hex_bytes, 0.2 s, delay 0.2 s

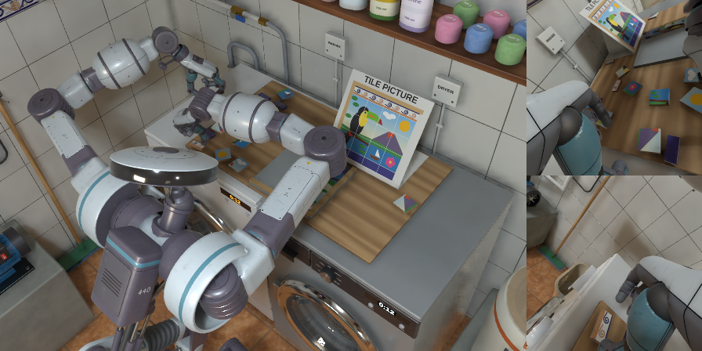R -352 1252 1380, 11 98 17, -81 -1 58, 43, tips 22 15 149, 22 101 150, 9 54 93. L -300 1169 1521, 0 100 1, -100 0 4, 37, tips 23 -18 142, 23 -98 144, 8 -54 93. Base. Camera 1314, -6 73 68, 100 8 0

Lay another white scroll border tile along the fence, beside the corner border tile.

7FC7F18C17FC8017E3A44800800800800800800800800800800800800800800800AFC800800800800800800800800800800800800
